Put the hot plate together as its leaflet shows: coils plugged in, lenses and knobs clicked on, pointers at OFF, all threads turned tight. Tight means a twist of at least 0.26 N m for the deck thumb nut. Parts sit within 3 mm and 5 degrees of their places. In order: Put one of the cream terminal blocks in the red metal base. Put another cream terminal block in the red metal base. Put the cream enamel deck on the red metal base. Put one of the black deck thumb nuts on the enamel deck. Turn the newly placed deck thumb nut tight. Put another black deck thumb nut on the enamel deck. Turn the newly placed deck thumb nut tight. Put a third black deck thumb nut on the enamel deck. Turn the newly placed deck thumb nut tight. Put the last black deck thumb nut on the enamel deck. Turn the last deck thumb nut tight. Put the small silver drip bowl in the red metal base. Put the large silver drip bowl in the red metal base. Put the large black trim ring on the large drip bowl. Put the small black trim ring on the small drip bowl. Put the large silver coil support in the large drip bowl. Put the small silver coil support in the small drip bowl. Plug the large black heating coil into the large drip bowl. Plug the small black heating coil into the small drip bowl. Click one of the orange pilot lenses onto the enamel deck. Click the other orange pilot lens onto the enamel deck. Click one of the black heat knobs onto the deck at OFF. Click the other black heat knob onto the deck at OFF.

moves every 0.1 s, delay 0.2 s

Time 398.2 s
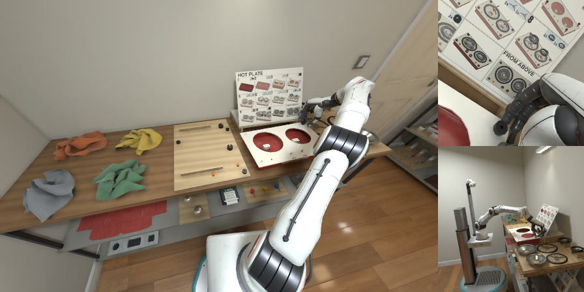C545 R634632435500600499478501598025t522543676i533591678m509589677r486557593l470556584e582575323 E495545

R473498487
R484499482t503504500
R507499487
R528498499
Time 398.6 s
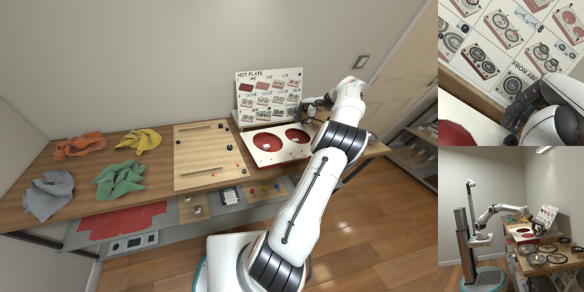C545 R624632433501600499478501598026t521542676i533589678m509590677r486557594l470556584e575562318 E495545

R537500506m499496499
R520501510m499494499
R499500512m500499500
R478499506i500497499
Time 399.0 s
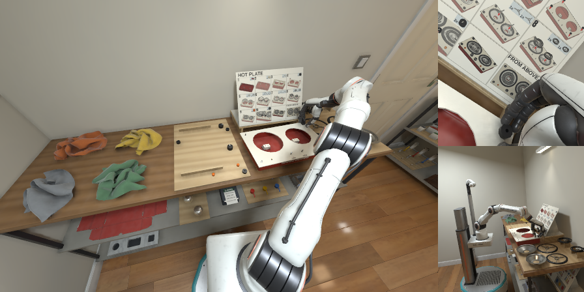C545 R634632434501600499478501598027t521544677i534593679m509590678r486557594l470556584e583574322 E495545

R469498496i500499500
R475498486
R488499482t504504499i500501500
R512499489t501501500
